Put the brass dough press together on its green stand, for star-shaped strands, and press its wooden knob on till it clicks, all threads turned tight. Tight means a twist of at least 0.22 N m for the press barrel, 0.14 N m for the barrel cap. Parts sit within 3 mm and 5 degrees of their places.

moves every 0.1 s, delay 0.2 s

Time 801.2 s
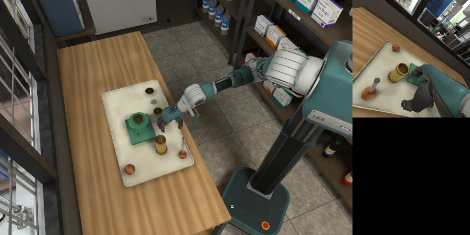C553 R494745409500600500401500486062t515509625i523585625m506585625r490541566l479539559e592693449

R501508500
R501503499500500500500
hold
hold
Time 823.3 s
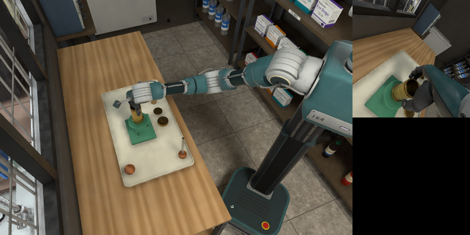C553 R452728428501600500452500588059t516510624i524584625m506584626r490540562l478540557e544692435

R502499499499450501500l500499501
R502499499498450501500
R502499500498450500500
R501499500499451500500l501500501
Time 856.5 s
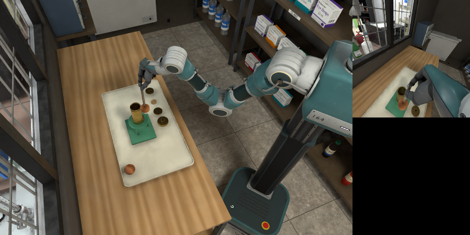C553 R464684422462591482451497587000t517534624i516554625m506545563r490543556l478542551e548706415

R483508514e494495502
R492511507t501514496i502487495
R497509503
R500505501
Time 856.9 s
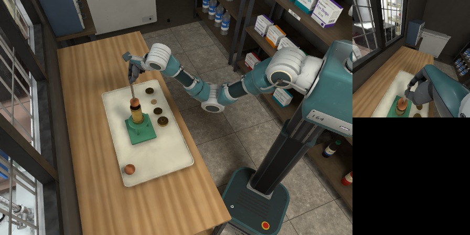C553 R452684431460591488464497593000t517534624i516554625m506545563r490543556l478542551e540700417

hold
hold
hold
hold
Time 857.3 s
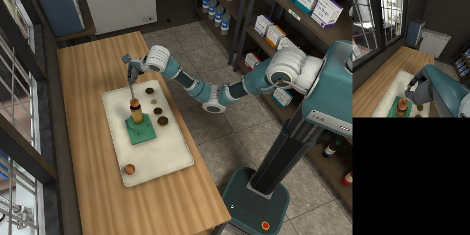C553 R452686431460591488464496593000t517534624i516554626m506545563r490543556l478542551e541701417

hold
hold
hold
Rt500514495
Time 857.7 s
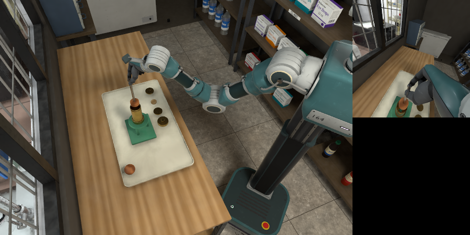C553 R452686431460591488464496593000t517534624i516554626m506545563r490543556l478542551e541701417

hold
hold
hold
hold
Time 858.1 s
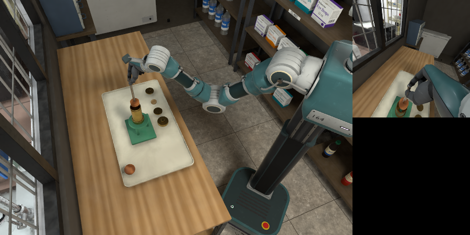C553 R452686431460591488464496593000t516535624i516554626m506545563r490543556l478542551e541701417

R502499500
hold
hold
R502500499
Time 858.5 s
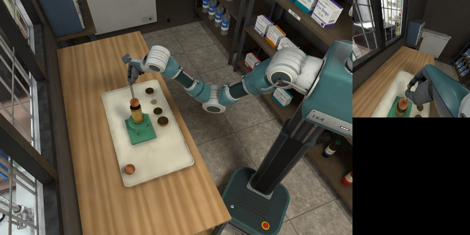C553 R452686431460591488464496593000t516535624i516554626m506545563r490543556l478542551e541701417

R502502498
R502503497
R502504497
R502504497
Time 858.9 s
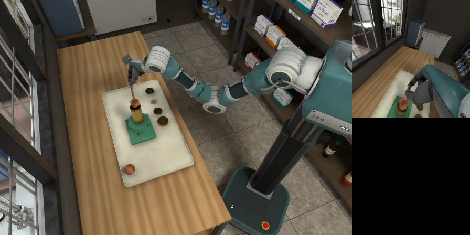C553 R452687431460591488464496593000t516535624i516554626m506545563r490543556l478542551e542702416

R502505498
R502505499
R501505500
R501504500
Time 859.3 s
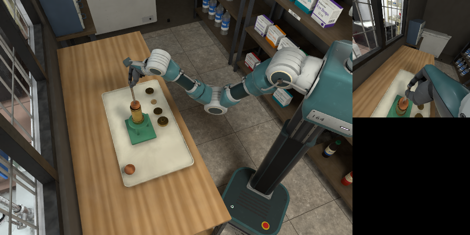C553 R452689430460591488464496593000t516535624i516554626m506545563r490543556l478542551e543703416

R501504500
R502502500
hold
hold
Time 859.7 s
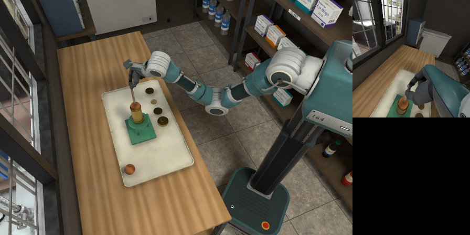C553 R452691430460591488464496593000t516535624i516554626m506545563r490543556l478542551e544703415

hold
R501504500
R502509499
R502518499
R503525498
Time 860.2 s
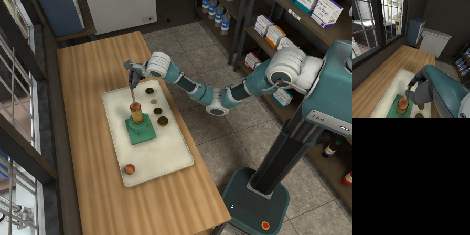C553 R452693430460591488464496593000t516535624i516554626m506545563r490543556l478542551e545704415

R503531498e517509498
R503533498e518509498
R502528498e514507498
R502521498
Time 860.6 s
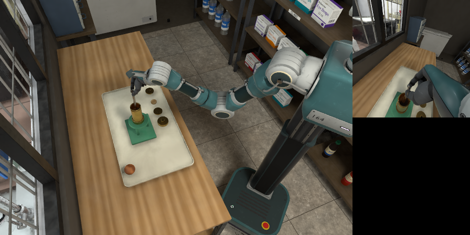C553 R453703429460591488464496593000t516535624i516554626m506545563r490543556l478542551e550707413

R502513499
R502508500
hold
hold
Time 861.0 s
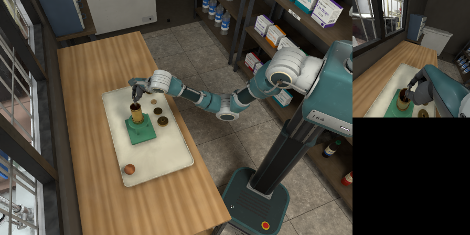C553 R453711429460591488464497593000t515535624i516554626m506545563r490543556l478542551e555710412

Rt501510497i502490496
Rt500504499i501496499
Rt500499500i500501500
Rt500499500
Rt500498500i499502500
Rt500498500i499502500
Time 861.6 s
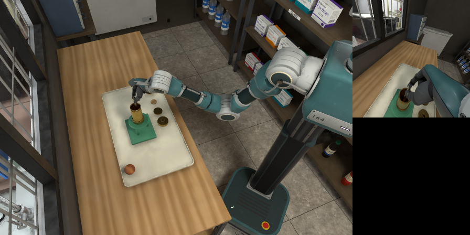C553 R453712429460591488464497593002t515533624i516555626m506545563r490543556l478542551e555710412

Rt500494500i499507500m500500502r500499501l500499501
Rt500494500i499509500r500500503
R501499499t500497500m500499507r500499504l501498505
Rt500501500m500499504r500497505l501499504
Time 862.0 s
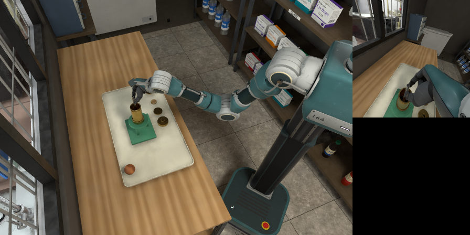C553 R453712429460591488464497593006t515530624i516558626m506545563r490543556l478541551e555710412

Rm500499506r500498506l501498504
R502495500t500501500m500500505l501499503
R503489501m500500505r500501503
R506477502m500500502r500500502l501500502
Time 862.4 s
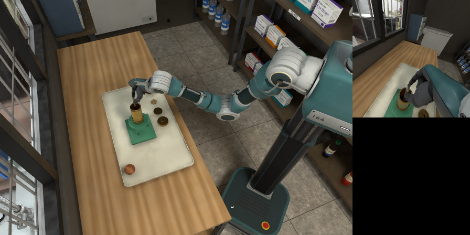C553 R453712429460591488464497593011t515528624i515566626m507543570r490540563l478539556e555710412

R508468502m500500501
R508469502l500500501
R506477501l500501501e490493507
R503488500
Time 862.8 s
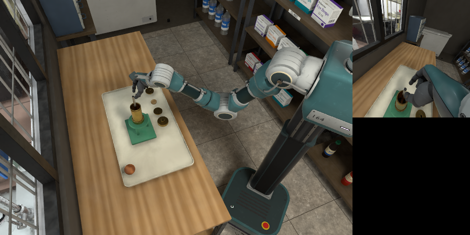C553 R455702429459591488464496593011t515528624i515566626m507543574r490540566l479538559e553709413

hold
hold
R502500500
hold
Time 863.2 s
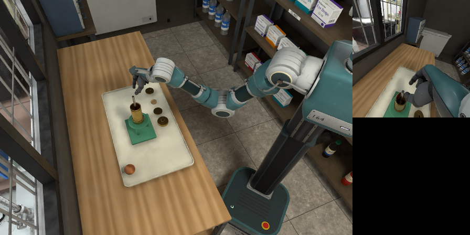C553 R456698430460591488464496593011t515528624i515566626m507543574r490540566l479539559e551707415

Rt500499500i500502500m500500501
Rt499490502i500512502m499501510
Rt499476502i502525502m498514535
Rt500467500i505531499m497543547
Rt501470497i505526497m499557538
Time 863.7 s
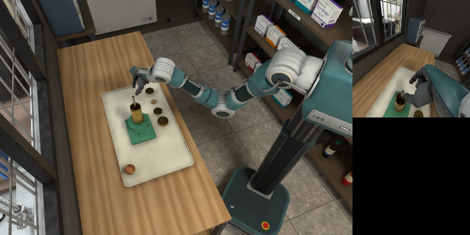C553 R456698430460591488464496593021t515523626i515574627m506543581r490540566l479539559e551707415

Ri507516496m502541516
Rm502524502
Rt500497499m502511499
Ri501503499
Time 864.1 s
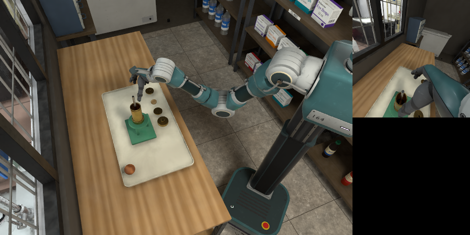C553 R456698430460591488464496593096t515490624i522603625m505597626r490540566l479539559e551707415

R503497500t500505501i500496500m500492500
R505493501t500511501i500491500m500488500
R514499505500497498500t500515501i500491500m500488500
R526515511502490496500t500508500i500495498m500495499
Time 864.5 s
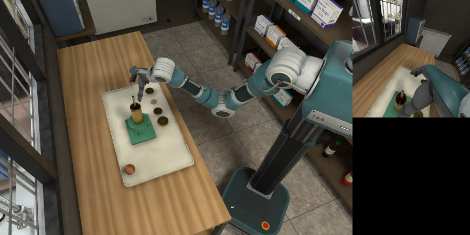C553 R456698430460591488464497593096t515489623i523601626m506604625r490540566l479539559e551707415

R535534514504482492500t500505500i500500499m500495500
R536547515506476489500m500499500e553507523
R531554512508471488500t500506500i500498500m500497500e552500527
R525559510509468488500t500501500m500499500e548495528
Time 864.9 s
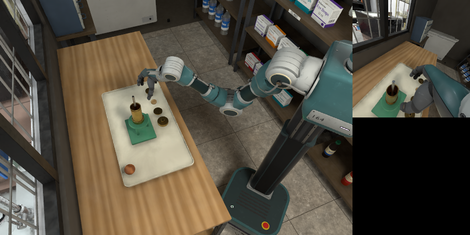C553 R467706434469594485449497586074t515503624i523592625m506591625r490540566l479539559e560710418

R521562507511468488500t500503500m500498500e540491525
R517564505512470490500t500498500i500498500m500499500e532490522
R513564503511474492500
R509563501508479495500
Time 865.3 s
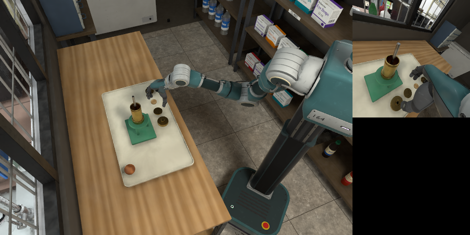C553 R477730438492599490417499556069t515506624i523590625m506589625r490540566l479539559e580708428

R505553499505487497500m500501500
R503537498503494499500
R501520498
R501510498
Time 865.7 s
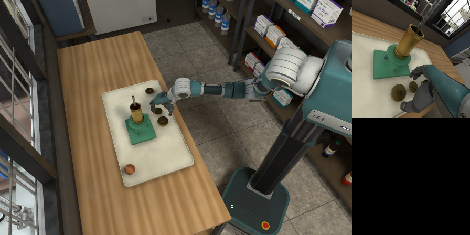C553 R481752440500600499406501534070t515504624i523589625m506589625r490540566l479539559e588706433

hold
R500501499
hold
hold
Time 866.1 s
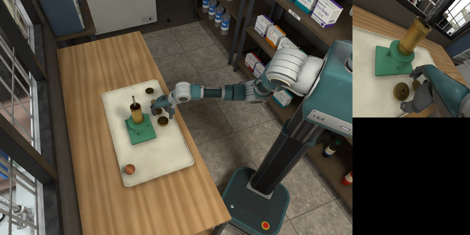C553 R481757439500600500406500533070t515504624i523589625m506590625r490540566l479539559e588707431

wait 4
R500500499
hold
hold
R500499498
hold
hold
R501503500
R501508500
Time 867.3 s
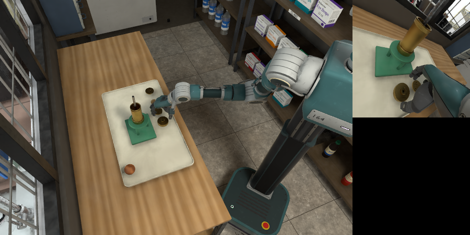C553 R481757439500600500406500533070t515504624i523589625m506590625r490540566l479539559e587707431

R501516499
R501522499
R501524499
R501522499
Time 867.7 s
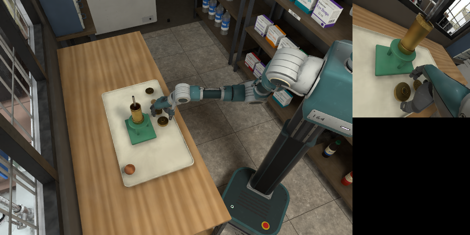C553 R481760439500600500406500533070t515504624i523589625m506590625r490540566l479539559e587708430

R500515499
R500508499
hold
R501500499
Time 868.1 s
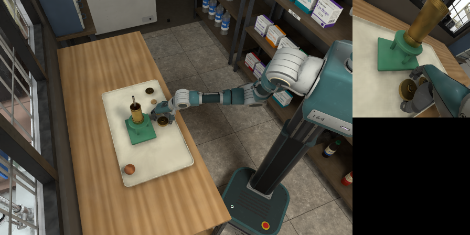C553 R481769439500600500406500533070t515504624i523589625m506590625r490540566l479539559e587709428

hold
Rt500506500i500494500m500494500
Rt500511500i500489500m500489500
Rt500512500i500488500m500488500
Rt499500500i501500500m500497500
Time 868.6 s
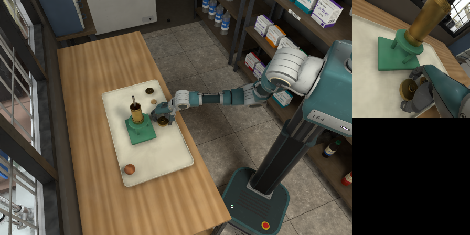C553 R481770439500600500406500533064t515507624i523586625m506587625r490540566l479539559e587709428

Rt500507500i500499500m500498500r500500499l500500499
Rt501519497i499493499m500493498r500500497l500500497
Rt502529494i499487498m500488497
Rt502527495m500487497r500500497l501500497
Rt501529494i499484498m500483496r500500497l501501498
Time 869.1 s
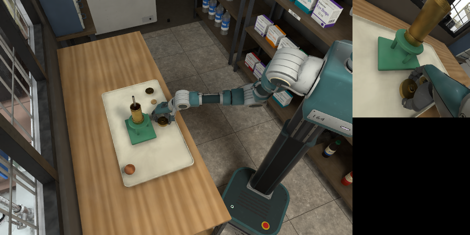C553 R481770439500600500406500533052t516514624i524580625m506582625r490540564l479539557e587709428

Rl501501498
Rr500500497l500500498
hold
Rr500501497l500500498
hold
R501497499
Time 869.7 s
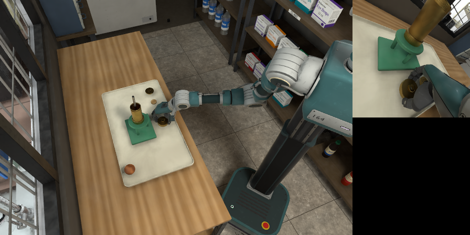C553 R481770439500600500406500533051t515514625i524579625m507581625r490540559l479540554e587709428

R501492499t502530493r500501498l500501499
R501482500500498501500
R500470500500495501500
R499455500500487500500r500502499l500501499
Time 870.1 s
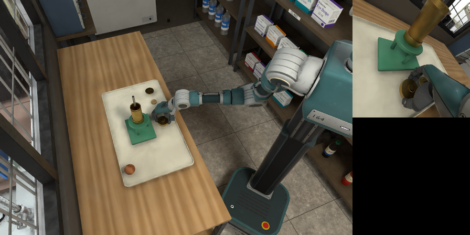C553 R481768439500600500406500533051t515514625i524579625m507581625r490541557l478541552e587709428

R498445499500477500500
R498443499500469500500
R497446497500465500500
R496450496500464500500
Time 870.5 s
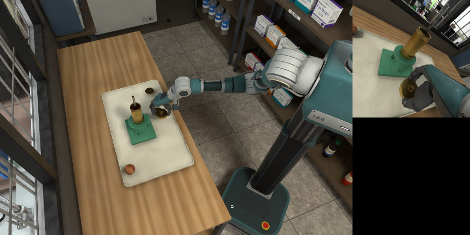C553 R480751439500600500401500511051t515514625i524579625m507581625r490543556l478542551e588702439

R494452495500463500500e479464530
R493455496500463500500e475479515
R492456495500463500500e469491504
R491457495500463500500e463488504
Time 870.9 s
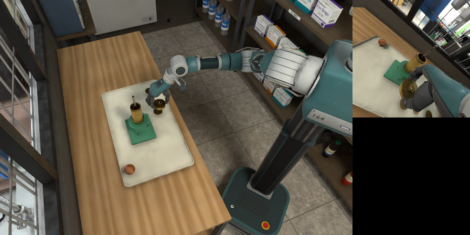C553 R479731438500600500407500463051t515514625i524579625m507581625r490543556l478542551e583685457

R489457494500463500500e457483504
R486456493500464500500e450484499
R482456492500464499500e444480495
R474456488500464499500t503530493m499484496
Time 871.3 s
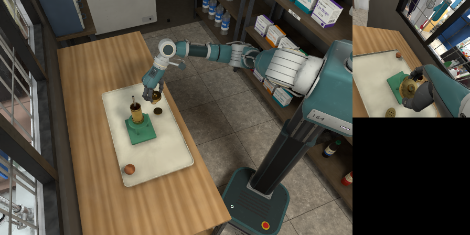C553 R475714437499600501438500422051t515514625i524579625m507581625r490543556l478542551e571679459

R466459485500465499500
R459475481500473500500
R457493480500481500500
R470507486
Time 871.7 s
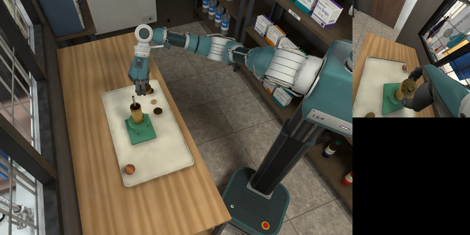C553 R465699433500600500476500403051t516514625i524579625m506581625r490543556l478542551e547669456

R485510493
R498510499501500501500
R502504500500500501500
hold
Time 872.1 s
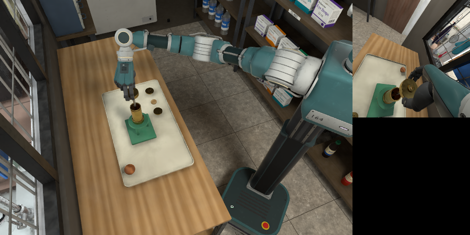C553 R452701428500600500493500400051t516514625i524579625m506581625r490543556l478542551e531661449

R501500499
R501500499
hold
R502499499
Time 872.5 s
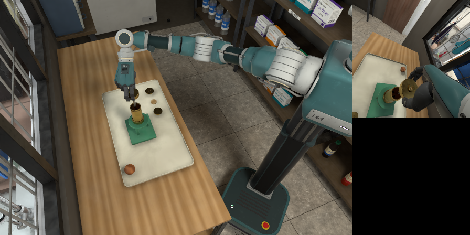C553 R452702428500600500493500400051t516514625i524579625m506581625r490543556l478542551e531661449

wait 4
R503499499
Rt501529493
hold
hold
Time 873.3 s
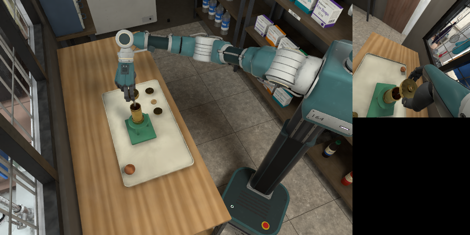C553 R452702428500600500493500400051t516514625i524579625m506581625r490543556l478542551e531661449

hold
R502500499
R502501499
R502503499
R502504499
R503504500
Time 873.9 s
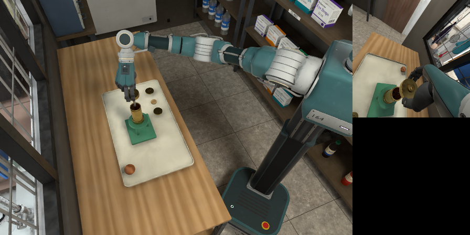C553 R452702428500600500493500400051t516514624i524579625m506581625r490543556l478542551e531662449

R503504500
R503504499
R502504499
R502505499
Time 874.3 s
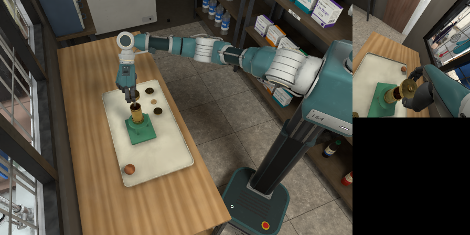C553 R453704428500600500493500400051t516514624i524579625m506581625r490543556l478542551e532663449

R501505499
R502505499
R502504499
R502503499
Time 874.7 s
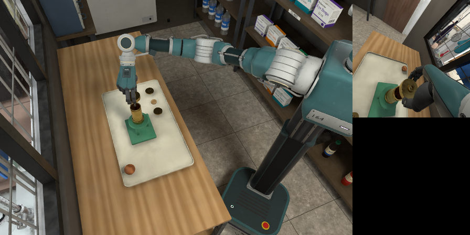C553 R453707428500600500493500400051t516514624i524579625m506581625r490543556l478542551e532664449

R501502499
hold
hold
hold
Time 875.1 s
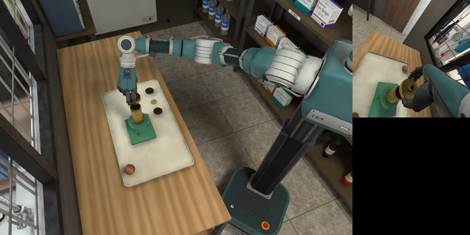C553 R453708428500600500493500400051t516514624i524579625m506581625r490543556l478542551e532664448

R502503499t500529493i498485497m501484496
R502509499e497499498
R502519499e496501497
R502525499
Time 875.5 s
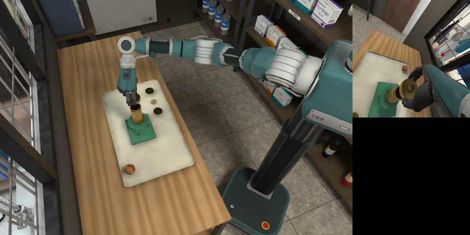C553 R453709428499600500493500400051t516514624i524579625m506581625r490543556l478542551e532664448

R501527499
R502523499
R502516499t503530494i498486498
R502508499
